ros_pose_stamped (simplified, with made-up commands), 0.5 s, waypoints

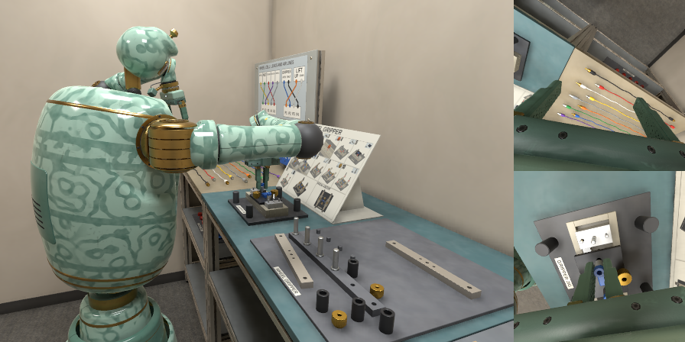R 491 -68 78, 0 0 -100, 94 -34 0, 14. L 379 299 273, 21 0 -98, -1 100 0, 110. Base. Camera -214 -864 388, 63 74 -24, 76 -65 0
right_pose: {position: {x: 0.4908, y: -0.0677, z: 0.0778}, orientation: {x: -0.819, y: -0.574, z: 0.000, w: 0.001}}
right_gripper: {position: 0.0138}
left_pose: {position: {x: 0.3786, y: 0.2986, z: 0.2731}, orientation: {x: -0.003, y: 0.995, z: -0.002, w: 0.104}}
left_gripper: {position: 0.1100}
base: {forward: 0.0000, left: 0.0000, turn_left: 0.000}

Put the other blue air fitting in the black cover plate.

right_pose: {position: {x: 0.4910, y: -0.0676, z: 0.0684}, orientation: {x: -0.819, y: -0.574, z: -0.002, w: 0.000}}
right_gripper: {position: 0.0000}
left_pose: {position: {x: 0.3779, y: 0.2980, z: 0.2732}, orientation: {x: -0.004, y: 0.995, z: -0.003, w: 0.101}}
base: {forward: 0.0001, left: -0.0001, turn_left: -0.001}
